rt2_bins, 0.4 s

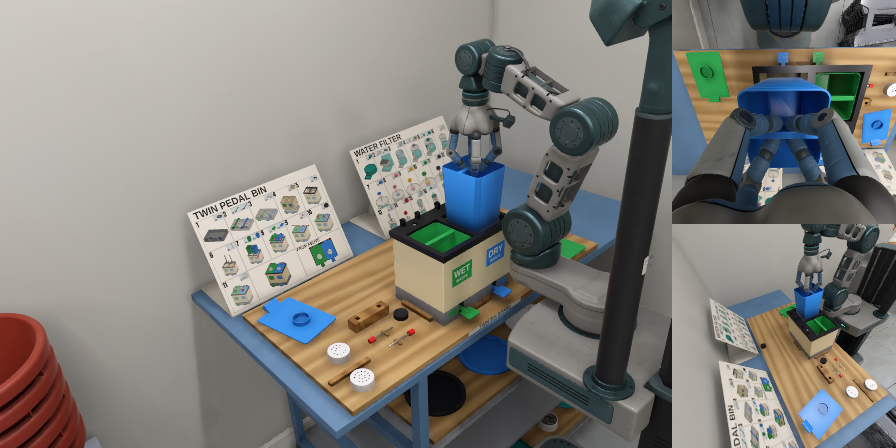R 412 -6 354, 0 0 -100, 71 70 0, 15, tips 0 -16 156, 17 0 156, 0 18 156, -19 0 156. Base. Camera -431 1003 926, 72 -50 -48, -61 -79 -10

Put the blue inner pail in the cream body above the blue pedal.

0 128 127 82 128 128 128 254 128 128 128 129 128 129 129 127 128 128 128 128 128 128 128
